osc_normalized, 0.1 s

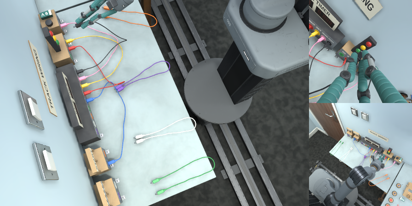R 618 -245 222, 88 1 -47, 47 0 88, 14. Base. Camera 575 348 1078, -10 -25 -96, -93 37 0

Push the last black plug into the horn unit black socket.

[0.010, -0.139, -0.053, 0.000, 0.000, 0.000, 1.00, 0.000, 0.000, 0.000]
